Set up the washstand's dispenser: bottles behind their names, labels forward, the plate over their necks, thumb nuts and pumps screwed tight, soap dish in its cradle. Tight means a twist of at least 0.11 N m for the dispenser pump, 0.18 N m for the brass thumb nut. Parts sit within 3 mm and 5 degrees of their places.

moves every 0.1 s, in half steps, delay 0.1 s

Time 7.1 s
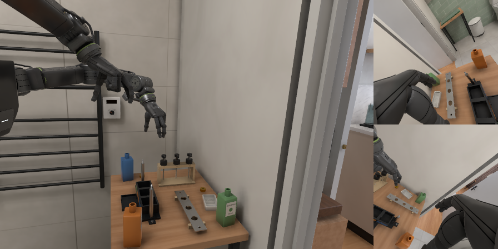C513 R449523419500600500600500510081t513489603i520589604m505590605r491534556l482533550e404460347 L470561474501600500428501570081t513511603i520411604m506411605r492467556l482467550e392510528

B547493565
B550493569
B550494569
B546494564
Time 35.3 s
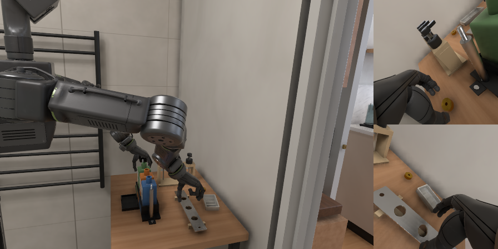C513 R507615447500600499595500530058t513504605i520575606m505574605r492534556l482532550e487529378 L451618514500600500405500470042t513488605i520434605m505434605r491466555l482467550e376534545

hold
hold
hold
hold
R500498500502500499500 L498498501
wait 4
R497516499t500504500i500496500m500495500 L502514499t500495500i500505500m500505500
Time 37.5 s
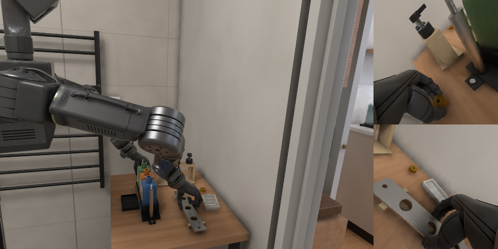C513 R506624448500600500595500530038t513513604i520563605m506563605r492534555l482533549e486535379 L452626514500600500405500470018t512477605i520446606m505447605r491466554l482467549e378539543

Rt502522495i499489498m499489497l501500498 Li498512496l501500498
R500496500r500500498l501500498 Lr500500498l501500498
R500490500r500500498l500500498 Lr500500498
R496470499r500500498l500500498e505476503 Lr500500498l500500498
R490448501
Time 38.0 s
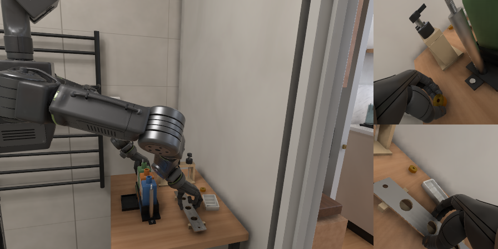C513 R507624448500600500595500530036t513514604i520563605m505563605r492534552l483533546e486535379 L452626514500600500405500470017t512476604i520446606m506447605r492466551l483467547e378539543

R475420508t501520495i499489498m500489497r500500498l500500498 Lr500500498l500500498
R455398517
R432390524e506440506
R412392528t503522494r500501498l500501499e504442520 Lr500499499l500499499
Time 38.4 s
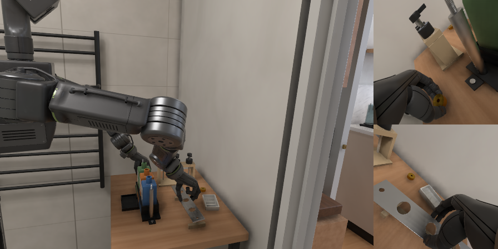C513 R504614449500600500595500530031t512516604i519559605m505560605r492534549l482533544e487528378 L452626514500600500405500470017t512476604i520446606m506447605r492466549l482467544e378539543

R398402535e502438544 Le508496499
R388412538e494422571
R381424543e485406595
R377434542r499501499l500501500e470396615 Lt504478492r500499499l500499499
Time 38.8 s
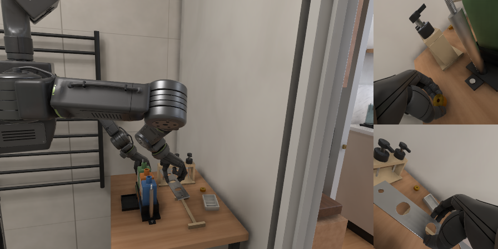C513 R490598454500600501595499530031t512516604i520559605m505559605r492534548l482534543e488519383 L452626514500600500405500470017t512476604i520446606m506447605r492466548l482466544e379538543

R379452541e462414617
R388470536e455432613
R416496525e459458593
R448516515e472484564
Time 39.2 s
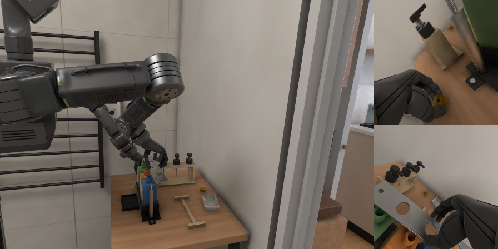C513 R472590461501600500595499530031t512516604i520559605m505559605r491535547l482535543e483505400 L452626515500600500405500470017t513476604i520446606m506447605r492465547l482465543e379538543

R474520504e485498537
hold
R495506497
hold
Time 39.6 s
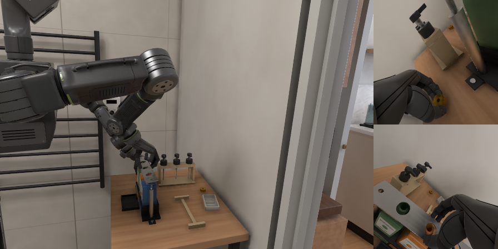C513 R465592463500600500595500530031t512516604i520559605m505559605r491535547l482535543e479503408 L452626515500600500405500470017t513476604i520446606m506447605r492465547l482465543e379538543

R497500499
Rt504523494i499492498r500501500
R499498498499500504500
R506498500499504517500
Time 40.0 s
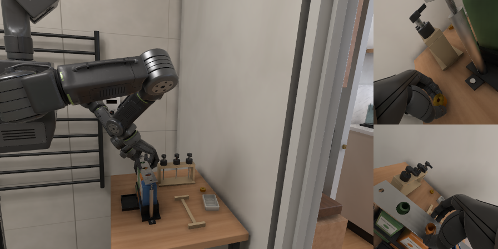C513 R465593463500600500595500530031t513516604i519559605m505559605r491536547l482535543e479503409 L452626515500600500405500470017t513476604i520446606m506447605r492465547l482465543e379538543

R513498502499508530500
R513502502501508529500
R509506501
R502510499
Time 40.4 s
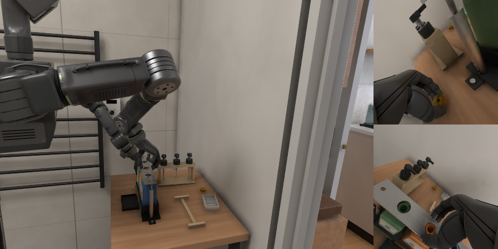C513 R466593464488599500596512527031t514516604i519559605m505559605r491536547l482535543e481504405 L452626515500600500405500470017t513476604i520446606m506447605r492465547l482465543e379538543

R499510498
hold
R499508498
Rt502522494m499492498
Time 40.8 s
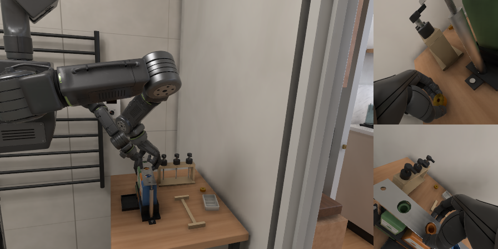C513 R466593464485599500595514526030t514516604i519559605m505559604r491536547l482535543e482505403 L451626514500600500405500470017t513476604i520446606m506447605r492465547l482465543e379538543

hold
hold
R501506496500496500500
R503506495500494500500
hold
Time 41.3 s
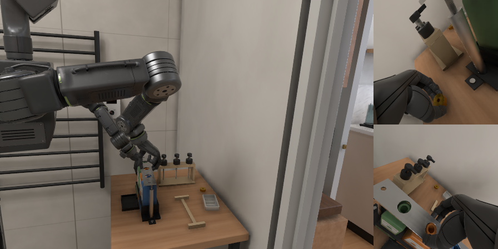C513 R466594464485599500595515527030t514516604i519559605m504559604r491536547l482535543e482505403 L451626514500600500405500470017t513476604i520446606m506447605r492465547l482465543e379538543

R503506495499496498500
Rt500522494
R500506494i499491498m500491498
hold
R498506494
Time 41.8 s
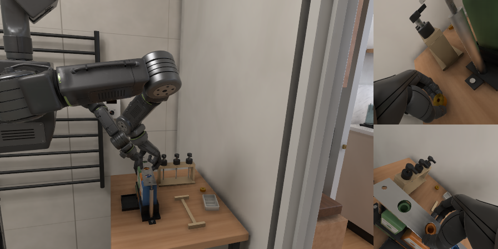C513 R466594464485599500595514529030t515515604i519558605m504558604r491536547l482535543e482505402 L451626515500600500405500470017t513476604i520446606m506447605r492465547l482465543e379538543

R499506496
hold
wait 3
R500506494500496500500
R502506493500494500500e504512492
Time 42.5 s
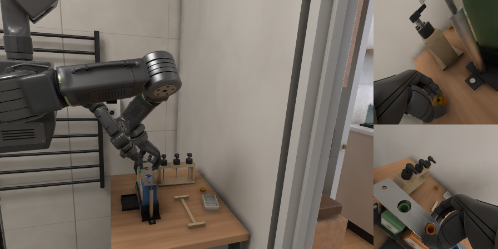C513 R466594464485599500595514529030t515515604i519558605m505558604r491536547l482535543e482505402 L452626515500600500405500470017t513476604i520446606m506447605r492465547l482465543e379538543

Re505516490
R503506495e507522489
R502506493e506520492
hold
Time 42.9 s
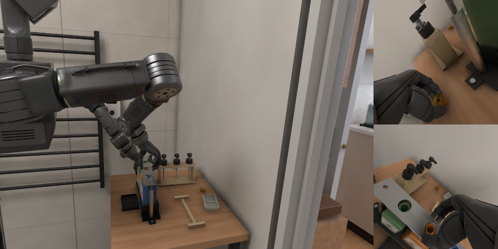C513 R467594464485599499594514531030t515515604i519558605m505557604r491536547l482535543e483506401 L451626515500600500405500470017t513476604i520446606m506447605r492465547l482465543e379538543

hold
R498506494 Lt503479493i498513495r499499499
R499506496
hold
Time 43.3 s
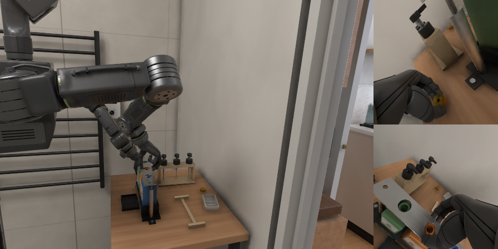C513 R467594464485599499594514531030t515515604i519558605m505557604r491536547l482535543e483507400 L451626515500600500405500470017t513476604i520446606m506447605r491464547l482465543e379538543

hold
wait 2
R501502496499496498500
R503500495499494498500
R503498495
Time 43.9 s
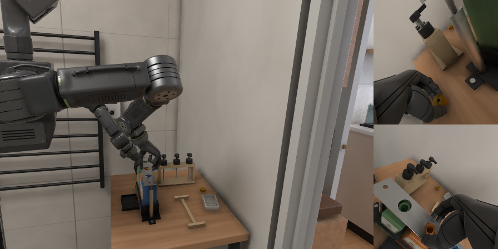C513 R467594464485599499594514532030t515515604i519558605m505557604r491536547l482535543e483507400 L452626515500600500405500470017t513476605i520446605m506447605r491464547l481465543e379538543

R503500495500496500500
R501498496
R498498494500498500500
R496496495
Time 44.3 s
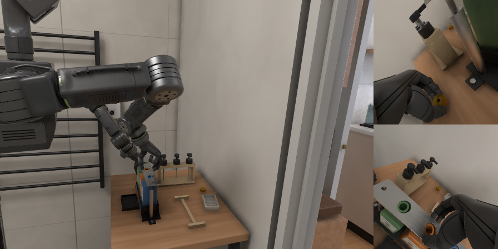C513 R467594463485599499593514534030t514515604i519558605m505558605r491536547l482535543e484507400 L452626515500600500405500470017t513476605i520446605m506447605r491464547l481465543e379538543

R495498497
hold
R498498501
R499498498
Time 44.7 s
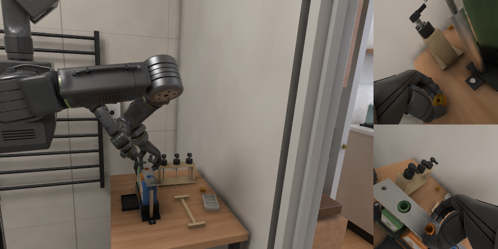C513 R467594463485599498593514534030t514515604i519558605m505558605r491536547l482535543e484507400 L452626515500600500405500470017t513476605i520446605m506447605r491464547l481465543e379538543

hold
R501498496
hold
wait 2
R499500498500502500500
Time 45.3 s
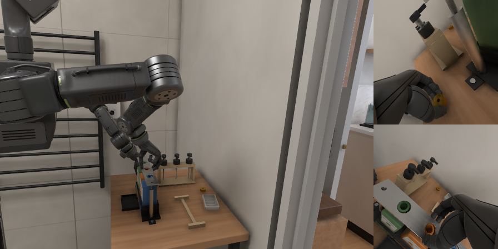C513 R467593463485599498593514534030t514515604i519558605m505558605r491536547l482535543e484507400 L452626515500600500405500470017t513476605i520446605m506447605r491464547l481465543e379538543

hold
R500504500
R499506498500502500500
R499506498i500492498m500491496
hold
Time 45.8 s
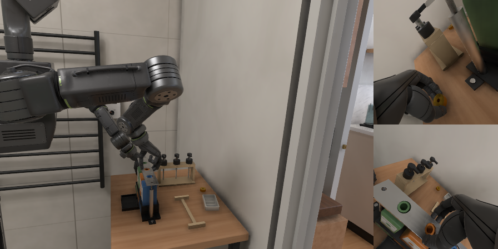C513 R467594464485599498593514533030t514515604i519558605m505558605r491536547l482535543e483508400 L452626515500600500405500470017t513476605i520446605m506447605r491464547l481465543e379538543

hold
hold
hold
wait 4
R499508496
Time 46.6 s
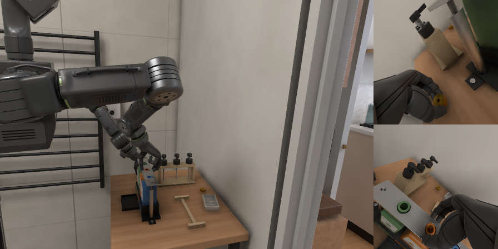C513 R467595464485599498593514533030t514515604i520558605m505558604r491536547l482535543e483508400 L452626515500600500405500470017t513476605i520446605m506447605r491464547l481465543e379538543

R497518497500502500500t501517497i499494499m500493498
R497520497t500506499i500498499m500498499
Rt500499500i500501500m500501500
R499506498t500499500i500501500m500501500
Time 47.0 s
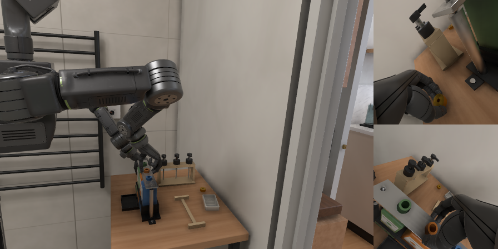C513 R467597464485599498594515532031t514515605i520559605m505558604r491536547l482535543e483510401 L452626515500600500405500470017t513476605i520446605m506447605r491464547l481465543e379538543

Rt500498500i500502500m500502500
Rt500496500i500506500m500506500r500499502l500500501
Rt499492500i500511501m500512501r500498503l501498503
Ri500510501r500499505l500498504
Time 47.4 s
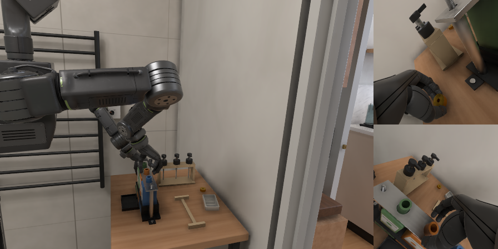C513 R467598464485599498594514532039t514512605i520563605m505563604r491535548l482535544e483510401 L452626515500600500405500470017t513476605i520446605m506447605r491464547l481465543e379538543

Rt499496500m500507501r500499504l500499502
Rr500500504l500500501
R499496496r500499503l501500501
R499478496r500500502 L499496498
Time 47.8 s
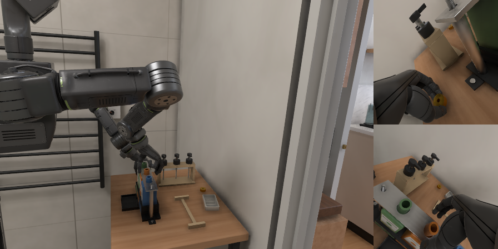C513 R467598464485599498594514532053t513506605i520571606m505572606r492534554l482533547e483510401 L452626515500600500405500470017t513476605i520446605m506447605r491464547l481465543e379538543

R501460497t500503500i500499500m500497500l500500503 L499490498
R509452503502498499500t500505500i500497500m500495500r500500501e498464488 L499472496
R524456509501494497500t500505500l500500502 L500450494
R555474522501488496500i500497500 L501418485
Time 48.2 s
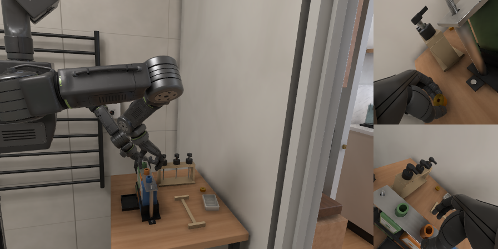C513 R468592464485599499594514532047t513509605i520569606m505568606r492534555l482533550e483507400 L452624514500600500405500470017t513476605i520446605m506447605r491464547l481465543e378538544

R589494534500482494500t500503500i500499500m500498500 L504390473e493448511
R619514548501478491500t500509499i500496499m500495499r500500498l500500499 L510372453500502500500e503442510
R637528552503474489500t500502500i500499500m500498500r500500499l501500500 L513366435e518442505
R645540558505472488500t500498500m500501500r500500501 L515372417500504500500e535448499
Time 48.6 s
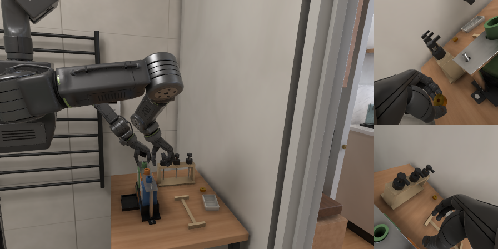C513 R481592470488599497591512541037t513516604i520566605m505564605r492534555l482533550e484506399 L453608510501600500405501470017t513476605i520446605m506447605r491464547l481465543e377531545

R647550558505472488500i500501500r500500501l500500501e504578511 L516382407500504500500
R645560558505472488500e499606517 L514410407501504502500
R640570556505474488500e492630521 L515440415501504502500
R631584548505476488500 L509480438
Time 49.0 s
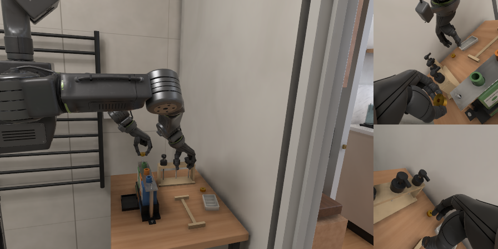C513 R503599480494600497584507554041t513512604i520567605m505566605r492534556l482533550e484515401 L455591497500600500404500472017t513476605i520446605m506447605r491464547l481465543e383524545

R615596538505478488500 L506508460
R585594527505484490500 L502518480
R552580517
R525554507
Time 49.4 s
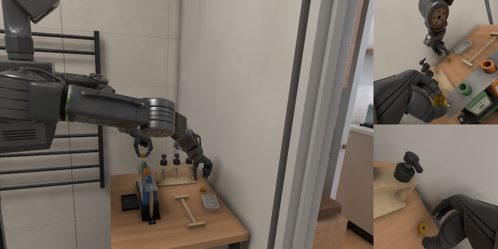C513 R521613486498600498577503563042t513512604i520567605m505566605r492534556l482533550e480533407 L457591491500600500404500473017t513476605i520446605m506447605r491464547l481465543e390524543

R511530501
hold
R499504498
hold
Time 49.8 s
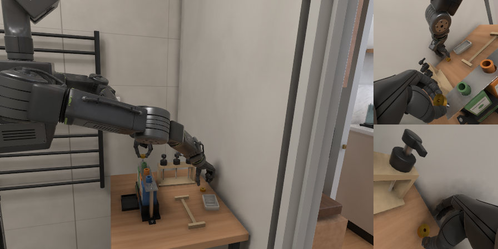C513 R523618487500600499577501564042t513512604i520567605m505566605r492534556l482533550e477540411 L457592491500600500404500473017t513476605i520446605m506447605r491464547l481465543e390524542

hold
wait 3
R495498497
hold
hold
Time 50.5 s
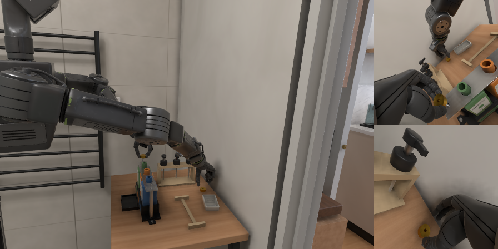C513 R523619487500600500577500564042t513512604i520567605m505566605r492534556l482533550e476540411 L457592491500600500404500473017t513476605i520446605m506447605r491464547l481465543e390524542

hold
R497512497500498500500t500503500i500497500m500497500
R496528495t500505500i500495500m500495500
R496542495t500505500i500495500m500495500
R496544495t500504500i500495500m500495500
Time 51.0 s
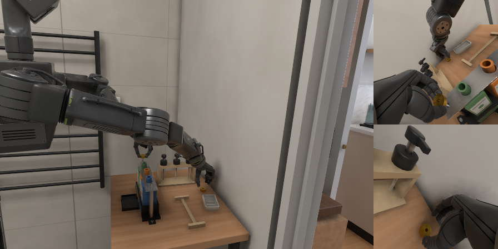C513 R523620487500600499576501564037t513514604i520564605m505564605r492534556l482533550e476542412 L457592491500600500404500473017t513476605i520446605m506447605r491464547l481465543e390524542

R496532495t500504500i500495500m500495500
Rt500504500i500495500m500495500
Rt500504500i500495500m500495500
R499500496t500504500i500495500m500495500
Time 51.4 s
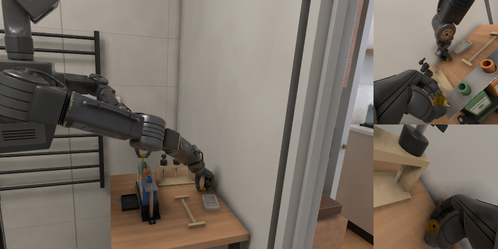C513 R522626487500600499576501565025t513519604i520558605m505557606r492534556l482533550e473546414 L457592491500600500404500473017t513476605i520446605m506447605r491464547l481465543e390524542

Rt500504500i500495500m500499500
Rt500499500i500494500
Rt500508498i500497499m500495498r500500499l500500499
Rt501516496i499494498m500492497r500500497l501500498
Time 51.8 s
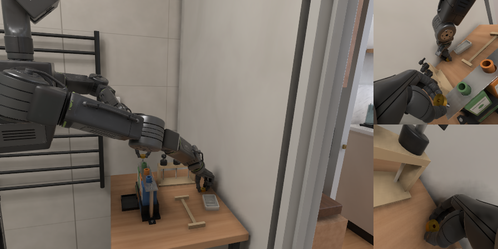C513 R523626487500600499576500565021t513520605i520553606m505555606r492534556l482533550e472547414 L457592491500600500404500473017t513476605i520446605m506447605r491464547l481465543e390524542

Rt501517495
Ri499493497m500492497r500500497l501500498
R497494497l501500498
R497490497r500500498
